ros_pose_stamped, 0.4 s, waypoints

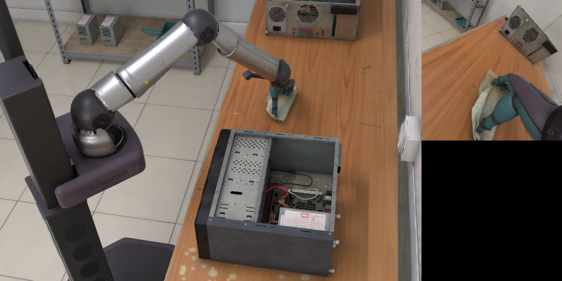R 704 58 15, -2 -2 -100, 70 71 -3, 96, tips 15 -8 124, 21 102 125, 4 109 124, -13 103 122, -28 101 104. Camera -205 -1105 1252, 35 63 -69, 84 -53 -7
pose: {position: {x: 0.7036, y: 0.0577, z: 0.0155}, orientation: {x: -0.377, y: -0.926, z: 0.014, w: 0.004}}
gripper: {position: 0.0960}
thumb: {thumb_x: 0.0145, thumb_y: -0.0082, thumb_z: 0.1242}
index: {index_x: 0.0214, index_y: 0.1020, index_z: 0.1250}
middle: {middle_x: 0.0039, middle_y: 0.1093, middle_z: 0.1243}
ring: {ring_x: -0.0130, ring_y: 0.1028, ring_z: 0.1221}
little: {little_x: -0.0279, little_y: 0.1011, little_z: 0.1039}

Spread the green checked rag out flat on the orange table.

pose: {position: {x: 0.6974, y: 0.0501, z: 0.0107}, orientation: {x: -0.377, y: -0.926, z: 0.016, w: 0.007}}
thumb: {thumb_x: 0.0146, thumb_y: -0.0178, thumb_z: 0.1194}
index: {index_x: 0.0214, index_y: 0.1121, index_z: 0.1210}
middle: {middle_x: 0.0038, middle_y: 0.1186, middle_z: 0.1209}
ring: {ring_x: -0.0128, ring_y: 0.1130, ring_z: 0.1187}
little: {little_x: -0.0279, little_y: 0.1098, little_z: 0.0982}
